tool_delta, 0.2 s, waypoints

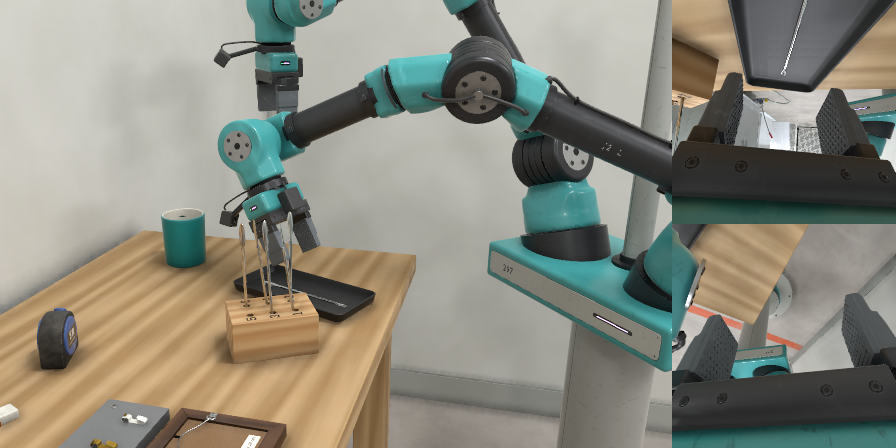R -111 181 1284, 0 100 0, -42 0 91, 94. L -67 380 1047, 41 87 -28, 60 -2 80, 66. Camera 464, 0 31 95, 100 0 0

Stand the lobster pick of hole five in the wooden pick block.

R500500500 L504501501501500498500
